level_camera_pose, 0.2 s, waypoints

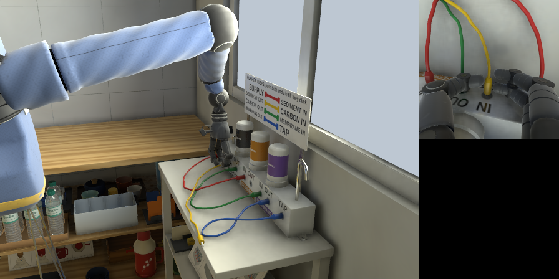R 47 595 1388, 5 99 -15, -35 15 93, 17, tips 0 -21 158, 15 18 161, -15 18 160. Base. Camera 641, 0 33 94, 100 0 0
R512649597505599485465515593017t500500500i500500500m500500500 B500500500

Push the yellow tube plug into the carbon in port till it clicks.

R512649597505599485465515593015t500502500i500498500m500498499
